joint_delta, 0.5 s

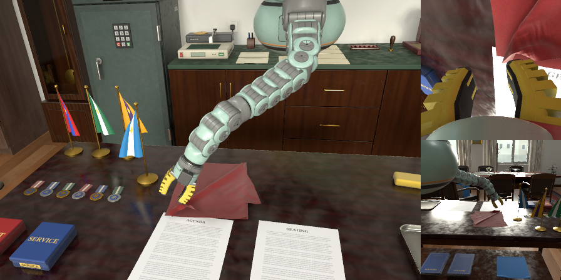R joints -4 19 23 2 4 -17 -40, 632 -351 69, 15 -49 -86, -6 86 -51, 35. Torso joints 653. Camera 1371 -83 631, -87 -18 -45, -18 98 -5

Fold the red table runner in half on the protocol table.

R312477597503624470537499 T501
